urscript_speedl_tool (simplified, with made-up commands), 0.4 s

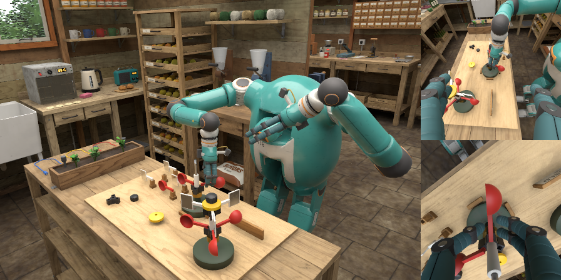R -27 590 1081, -6 99 -8, 26 -7 -96, 19, tips 0 -19 145, 12 17 146, -12 17 146. L 157 332 899, -61 62 49, 69 11 71, 126, tips 0 75 145, 12 -74 147, -12 -74 147. Base. Camera 715, -1 36 93, 100 3 0

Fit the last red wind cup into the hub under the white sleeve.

right: speedl(in_tool([-0.002, 0.002, -0.025, 0.00, 0.00, 0.00]), a=5)
right: rq_move(207)
right: set_thumb([0.000, -0.002, 0.002])
right: set_index([0.000, 0.000, 0.000])
right: set_middle([0.000, 0.000, 0.000])
left: speedl(in_tool([0.000, 0.000, 0.000, 0.00, 0.00, 0.00]), a=5)
left: rq_move(0)
left: set_thumb([0.000, 0.000, 0.000])
left: set_index([0.000, 0.000, 0.000])
left: set_middle([0.000, 0.000, 0.000])
set_base([0.000, 0.000, 0.000])
